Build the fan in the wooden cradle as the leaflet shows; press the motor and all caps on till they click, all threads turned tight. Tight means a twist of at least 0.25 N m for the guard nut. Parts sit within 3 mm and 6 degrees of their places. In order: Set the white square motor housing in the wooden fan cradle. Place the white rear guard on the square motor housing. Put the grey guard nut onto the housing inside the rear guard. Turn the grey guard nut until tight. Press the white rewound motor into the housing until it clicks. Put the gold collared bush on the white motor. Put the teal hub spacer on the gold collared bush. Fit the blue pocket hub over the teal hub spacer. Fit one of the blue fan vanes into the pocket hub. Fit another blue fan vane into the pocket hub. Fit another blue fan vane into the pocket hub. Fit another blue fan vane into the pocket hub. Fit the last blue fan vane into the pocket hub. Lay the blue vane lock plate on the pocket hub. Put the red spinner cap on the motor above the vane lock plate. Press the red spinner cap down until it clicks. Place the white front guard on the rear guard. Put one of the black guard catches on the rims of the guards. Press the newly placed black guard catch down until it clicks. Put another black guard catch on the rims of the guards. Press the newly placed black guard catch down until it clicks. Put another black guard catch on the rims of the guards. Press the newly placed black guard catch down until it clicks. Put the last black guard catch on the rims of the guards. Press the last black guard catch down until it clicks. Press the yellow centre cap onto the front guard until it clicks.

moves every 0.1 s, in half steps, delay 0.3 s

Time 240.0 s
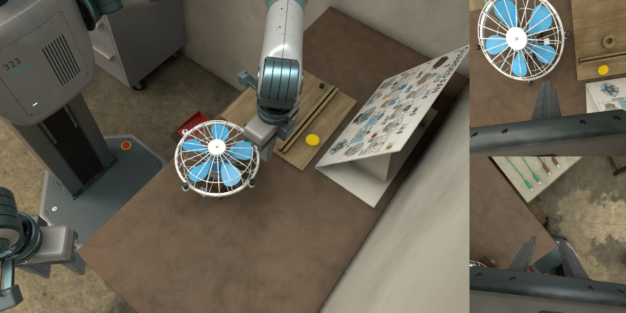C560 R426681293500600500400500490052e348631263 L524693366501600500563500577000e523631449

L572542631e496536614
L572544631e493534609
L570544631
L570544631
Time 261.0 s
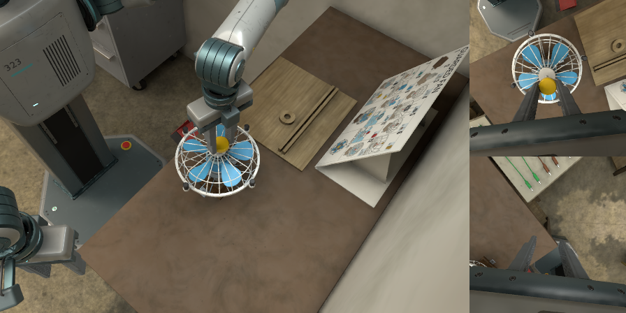C560 R426681293500600500400500490052e349631263 L496688368500600500581500559039e522627448

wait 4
L493504511
L485510519
L483518520e503506510
L486524517501500502500e504508507
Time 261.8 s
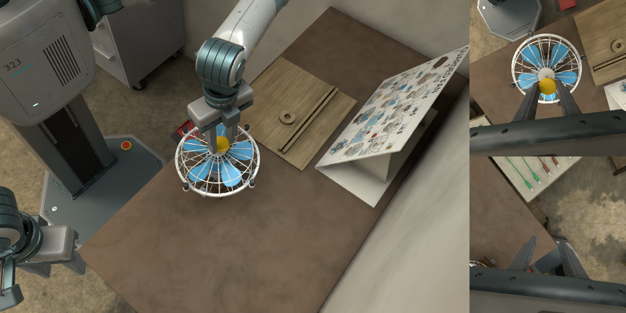C560 R426681293500600500400500490052e349631263 L496688368500600500580500559039e522627449

L493524511
L497522505
L499520502
L499516502
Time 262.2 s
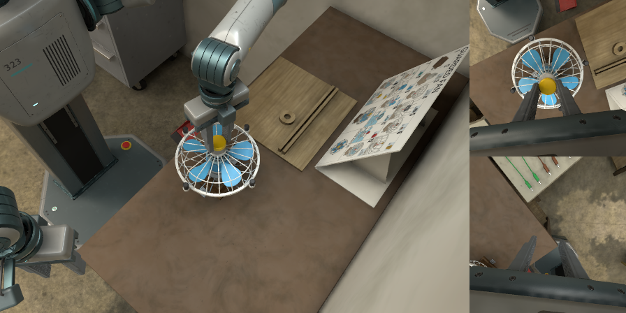C560 R426680293500600500400500490052e349631263 L494691370500600500581500559039e523628450

hold
L499504502
hold
hold
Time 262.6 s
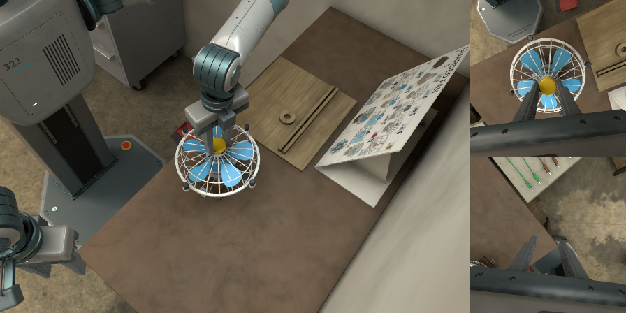C560 R426681293500600500400500490052e349631263 L494695370499600500581500559039e523629450

hold
L499506502
L499512502
L499520502
L499524502
L499526502
hold
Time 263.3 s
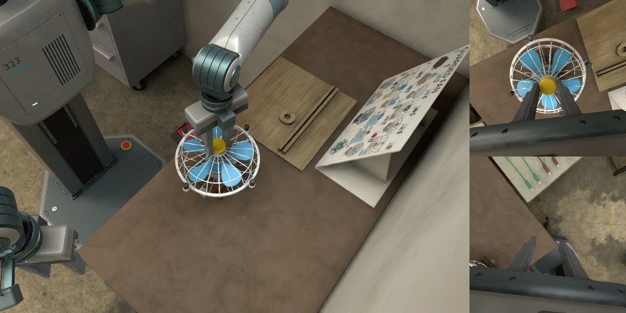C560 R426680293500600500400500490052e349631263 L494695371500600500580500559039e523630450

L499518502
L499512502
L499506502
L499502502
L499500502
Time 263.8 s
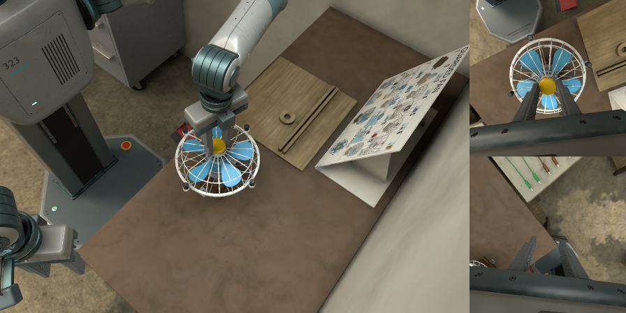C560 R426681293500600500400500490052e349631263 L494695370500600500580500559039e523630450

hold
hold
L499500502500496500500
L499498502500494500500
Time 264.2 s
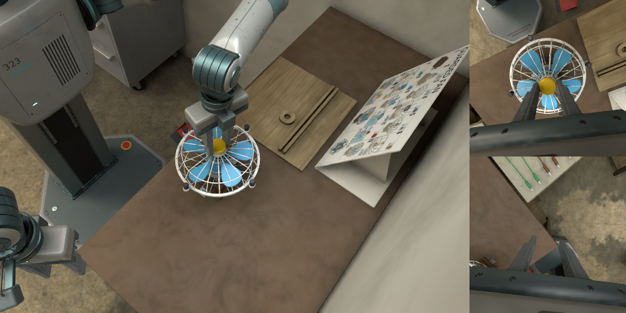C560 R426681293500600500400500490052e349631263 L494695370500600500581500559039e523630450

L499498502500492500500
L499498502500496500531
hold
hold
hold
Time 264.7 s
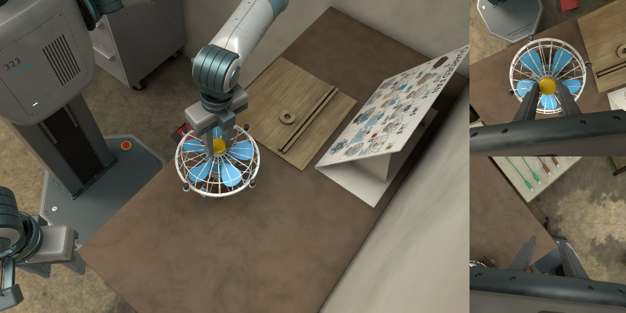C560 R426680293500600500400500490052e349631263 L494695371500600500579500561039e523630450

hold
L499488502
L502476506
L508456521
L520444540
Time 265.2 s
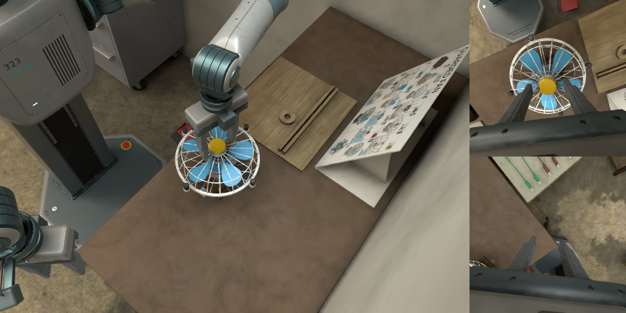C560 R426680293500600500400500490052e349631263 L494695371500600500579500562070e523630450

L535446569
L549458594500502500500e501492600
L556466611500504500500
L559472616500504500510
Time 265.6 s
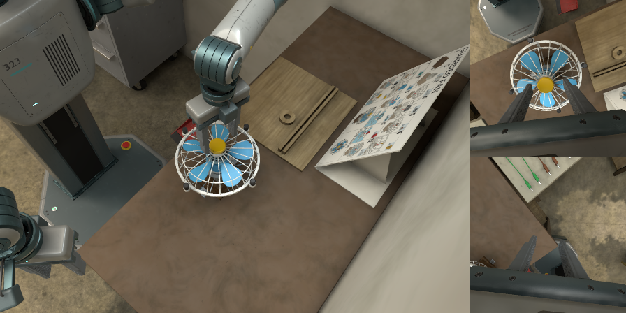C560 R426681293500600500400500490052e349631263 L495690373500600500579500562070e523628453

L558474612
L551478602
L540482580502502499500
L527488557
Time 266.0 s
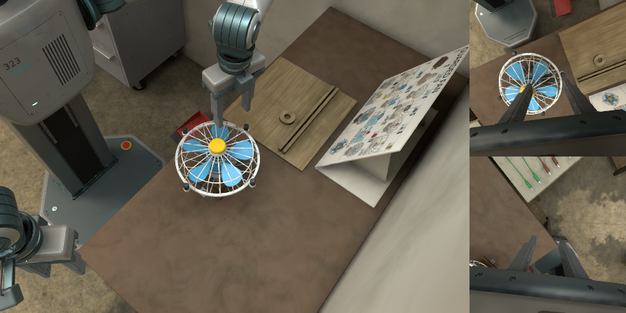C560 R426680293500600500400500490052e348631263 L504684388500600500580501561080e523627470

L514492533
hold
hold
hold
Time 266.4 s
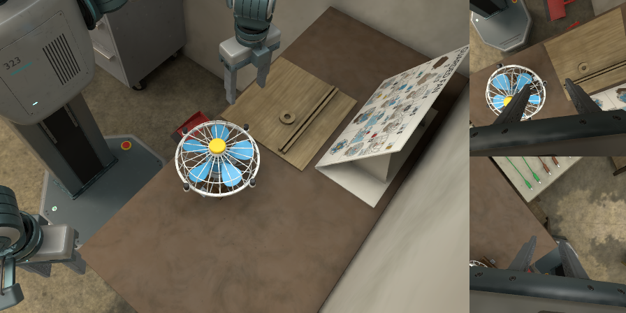C560 R426680293500600500400500490052e349631263 L511681403500600500580501560080e521630486

L499498502500500500500
hold
hold
hold
hold
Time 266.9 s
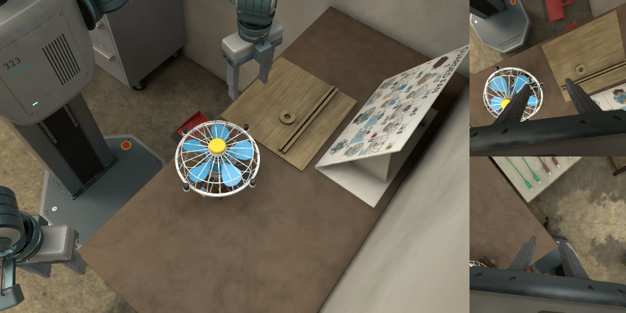C560 R426680293500600500400500490052e349631263 L512680404500600500580500559080e521630487

hold
L498498501
hold
hold
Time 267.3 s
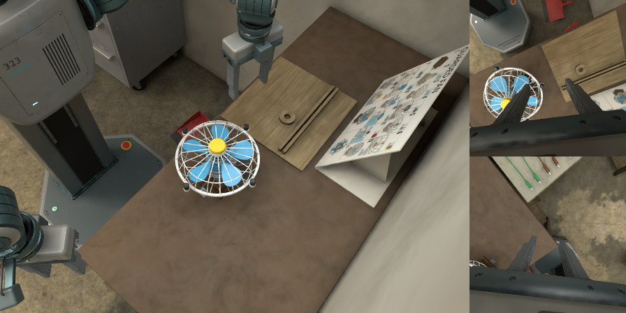C560 R426680293500600500400500490052e349631263 L512680404500600500580500559080e521630487

hold
hold
hold
hold
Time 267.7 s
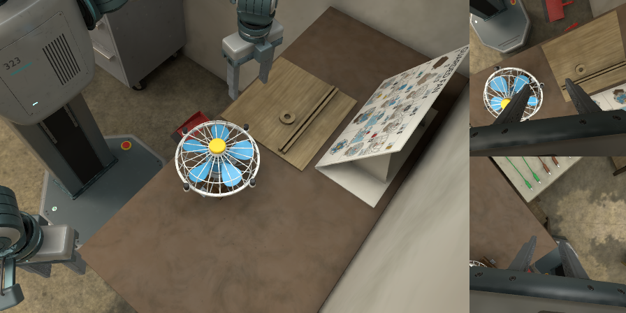C560 R426680293500600500400500490052e349631263 L512680404500600500580500559080e521630487

done
